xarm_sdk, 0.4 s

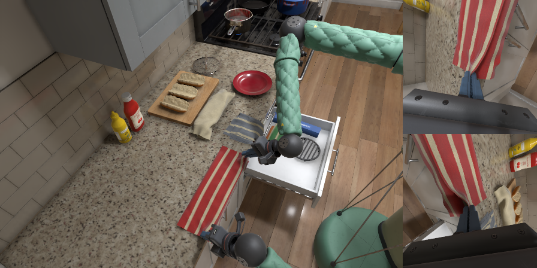R 739 -122 466, 72 -27 -64, 55 -34 76, 2. L 887 219 465, 67 -37 -64, -58 27 -77, 2. Base. Camera 804 517 1366, 11 -64 -76, -99 -7 -8
right.set_servo_cartesian([738.6, -122.1, 465.7, 130.1, -5.6, 64.7])
right.set_gripper_position(14)
left.set_servo_cartesian([886.8, 218.7, 464.7, -129.9, -2.0, -117.4])
left.set_gripper_position(14)
base.move(0.0, 0.0, 0.0)

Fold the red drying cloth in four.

right.set_servo_cartesian([765.3, -126.7, 496.8, 137.1, -5.9, 65.0])
right.set_gripper_position(0)
left.set_servo_cartesian([913.4, 212.6, 495.7, -137.3, -1.9, -117.1])
left.set_gripper_position(2)
base.move(-0.1, 0.0, 0.0)
